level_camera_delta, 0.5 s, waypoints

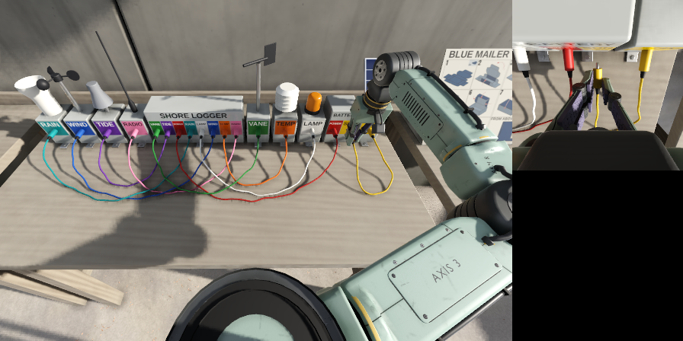R 307 488 540, -1 98 18, 100 1 1, 14. Base. Head 0 50. Camera 564, 0 77 64, 100 0 0

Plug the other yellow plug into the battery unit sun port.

R499503506501500500486
